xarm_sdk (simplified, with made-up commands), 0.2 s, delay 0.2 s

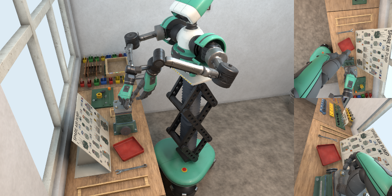R 487 110 189, 0 -1 -100, 71 71 -1, 11, tips 17 28 107, 17 65 108, 7 44 66, -10 40 58, -21 40 53. L 501 302 450, 32 -85 -41, 8 -41 91, 10, tips 69 -88 87, 29 -109 120, 5 -116 127, -18 -110 121, -41 -93 104. Base. Camera 838 1257 1057, -31 -77 -56, -91 40 -4
right.set_servo_cartesian([486.6, 109.8, 188.8, -179.5, 0.4, 135.2])
right.set_gripper_position(98)
right.move_thumb(17.4, 28.4, 107.0)
right.move_index(17.4, 65.0, 108.3)
right.move_middle(6.5, 43.8, 66.3)
right.move_ring(-9.7, 40.2, 58.3)
right.move_little(-21.3, 39.8, 52.9)
left.set_servo_cartesian([501.2, 301.8, 449.8, 114.6, -3.7, 19.1])
left.set_gripper_position(89)
left.move_thumb(68.9, -87.9, 86.9)
left.move_index(28.9, -109.4, 120.0)
left.move_middle(5.4, -116.3, 127.2)
left.move_ring(-18.3, -109.6, 121.4)
left.move_little(-41.5, -93.0, 104.4)
base.move(0.0, 0.0, 0.0)

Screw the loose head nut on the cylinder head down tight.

right.set_servo_cartesian([487.4, 112.0, 190.5, -180.1, 0.1, 173.8])
right.set_gripper_position(86)
right.move_thumb(17.4, 29.4, 106.2)
right.move_index(17.4, 64.9, 107.9)
right.move_middle(6.5, 43.5, 73.7)
right.move_ring(-9.7, 40.2, 63.7)
right.move_little(-21.5, 39.4, 56.5)
left.set_servo_cartesian([501.1, 301.7, 450.3, 114.6, -3.7, 19.1])
left.set_gripper_position(86)
left.move_thumb(68.3, -87.2, 86.9)
left.move_index(28.8, -109.6, 120.0)
left.move_middle(5.4, -116.5, 127.2)
left.move_ring(-18.3, -109.8, 121.3)
left.move_little(-41.3, -92.6, 104.5)
base.move(0.0, -0.1, 0.0)
